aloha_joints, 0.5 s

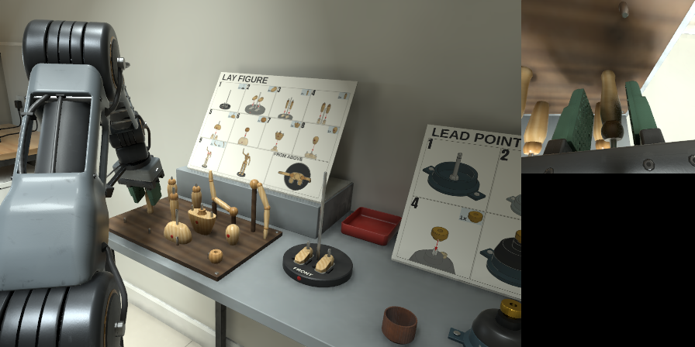R joints -52 31 90 -14 41 36, 423 424 49, 31 15 -94, -43 90 0, 35. Torso joints 328. Base. Camera -28 -338 387, 72 63 -31, 67 -75 3
[-0.916, 0.548, 1.573, -0.242, 0.719, 0.630, 0.38, 0.328, 0.000, 0.000, 0.000]

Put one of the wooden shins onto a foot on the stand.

[-0.918, 0.548, 1.575, -0.243, 0.719, 0.633, 0.00, 0.328, 0.000, 0.000, 0.000]
